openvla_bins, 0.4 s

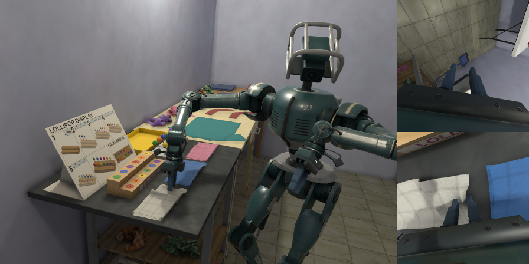R -112 227 1295, -10 97 22, 29 -19 94, 18. L 309 180 1003, -47 87 -11, -56 -39 -73, 28. Base. Camera 659, 7 -94 -33

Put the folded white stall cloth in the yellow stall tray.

127 129 126 126 128 128 27 128 128 128 128 128 128 65 128 128 128
